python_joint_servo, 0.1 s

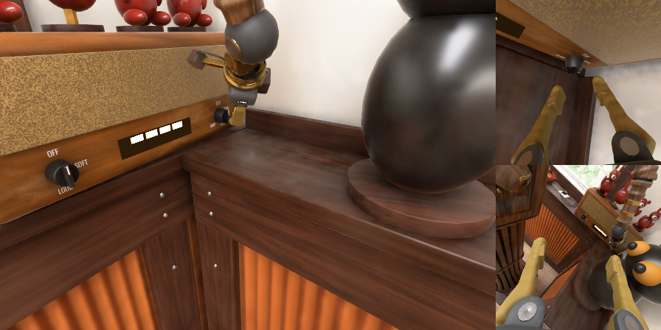R joints 143 21 19 106 41 -66 34, 401 -56 267, -30 87 -39, 86 43 29, 100. L joints 126 11 -1 97 -117 -37 46, 595 423 82, 52 58 -63, 53 36 77, 48. Torso joints 619. Camera 165 57 215, 71 56 -43, 62 -79 -1
right.servo_j([2.501, 0.360, 0.326, 1.842, 0.722, -1.157, 0.599])
right.gripper.move(0.100)
left.servo_j([2.192, 0.186, -0.015, 1.690, -2.043, -0.652, 0.802])
left.gripper.move(0.048)
torso.move(0.619)

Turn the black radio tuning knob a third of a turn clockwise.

left.servo_j([2.050, 0.103, -0.026, 1.600, -2.016, -0.850, 0.960])
